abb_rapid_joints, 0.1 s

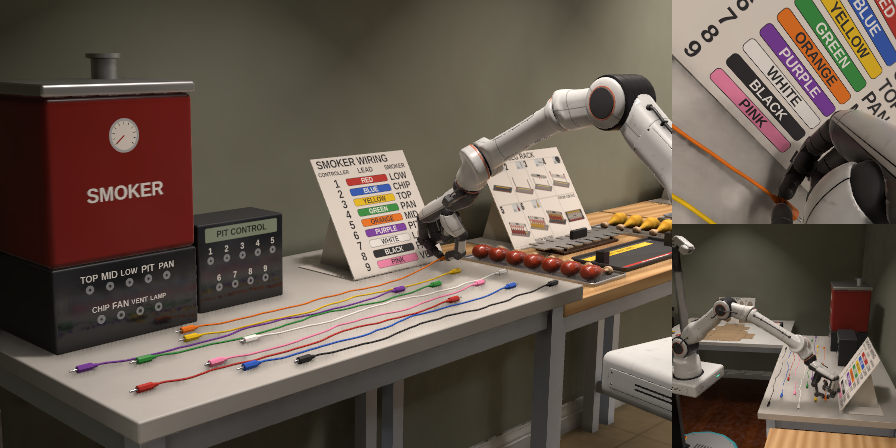R joints 0 44 72 -18 28 -16, 862 -20 24, 5 -26 -97, 98 20 0, 0, tips 25 50 154, 26 78 157, 9 64 90, -15 61 80, -32 59 73. Torso joints 494. Base. Camera -869 1370 522, 83 -52 -18, -53 -85 0
MoveAbsJ [0.2,44.3,72.1,-18.4,28.5,-15.6], vmax, fine, tool0;
g_MoveTo 0.0;
Set_thumb [24.7,50.3,154.4];
Set_index [26.5,78.2,156.7];
Set_middle [9.3,63.5,90.1];
Set_ring [-14.5,60.6,80.3];
Set_little [-31.6,59.2,72.9];
Set_torso [493.9];
Set_base [0.0,0.0,0.0];

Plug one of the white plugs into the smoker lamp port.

MoveAbsJ [3.6,45.5,69.9,-13.1,29.0,-23.2], vmax, fine, tool0;
Set_thumb [24.7,55.3,152.4];
Set_index [27.0,75.0,154.9];
Set_middle [9.3,63.7,90.2];
Set_ring [-14.8,60.6,80.9];
Set_little [-30.4,58.4,73.1];
